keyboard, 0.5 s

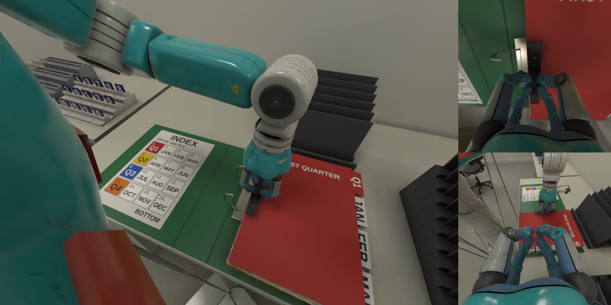R 279 130 36, -81 42 40, 58 65 49, 9, tips 0 -11 124, 11 0 123, 0 11 123, -11 0 123. L 64 321 207, -3 100 -1, 92 3 40, 13, tips 0 13 122, 14 0 122, 0 -14 123, -14 0 122. Base. Head 46 47. Camera 1112, 0 73 69, 100 0 0

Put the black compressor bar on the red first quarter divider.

L> f9 x13
